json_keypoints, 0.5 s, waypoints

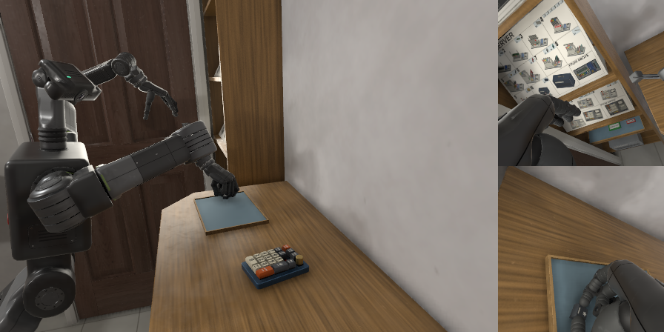R 545 19 10, 0 0 -100, 69 -72 0, 5, tips 18 32 107, 18 60 109, 6 43 67, -9 40 60, -21 39 55. L 407 275 310, 0 0 -100, -100 0 0, 96, tips 15 12 123, 21 -106 124, 4 -106 125, -13 -107 122, -28 -104 102. Base. Camera 118 -959 451, 46 84 -29, 87 -49 -5
{"right": {"points": [545.3, 18.4, 129.9, 536.5, 27.7, 10.0, 553.7, 9.9, 9.9], "thumb": [17.8, 31.9, 107.0], "index": [17.9, 60.0, 108.7], "middle": [6.5, 43.4, 67.4], "ring": [-9.4, 39.7, 60.2], "little": [-21.1, 39.5, 54.6]}, "left": {"points": [406.8, 275.0, 429.5, 348.7, 274.6, 309.6, 464.7, 274.8, 309.5], "thumb": [15.0, 12.0, 123.1], "index": [21.1, -105.6, 124.2], "middle": [4.0, -106.2, 125.3], "ring": [-12.6, -106.9, 121.5], "little": [-28.2, -104.4, 102.2]}, "base": [0.0, 0.0, 0.000]}

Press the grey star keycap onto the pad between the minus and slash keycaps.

{"right": {"points": [544.5, 9.3, 151.2, 536.9, 16.5, 31.3, 551.4, 2.7, 31.2], "thumb": [18.7, 42.9, 101.7], "index": [20.0, 49.0, 103.0], "middle": [6.5, 44.4, 63.0], "ring": [-10.4, 41.4, 56.9], "little": [-21.3, 41.3, 50.9]}, "left": {"points": [406.8, 275.2, 429.4, 348.8, 274.9, 309.4, 464.8, 275.1, 309.4]}, "base": [-0.2, -0.1, 0.000]}
